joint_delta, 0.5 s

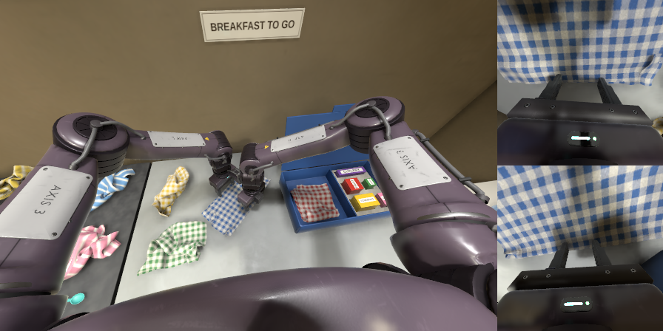R joints 89 18 -121 95 -59 -3 124, 431 -64 20, 0 0 -100, 67 -74 0, 46. L joints 91 4 -127 71 -55 12 23, 520 37 19, 0 0 -100, -67 74 0, 70. Torso joints 767. Base. Head -8 52. Camera 132 -11 671, 61 -9 -79, -14 -99 0

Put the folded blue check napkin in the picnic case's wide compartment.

R495499498496503496498500 L495499498495503498498500 B500500500
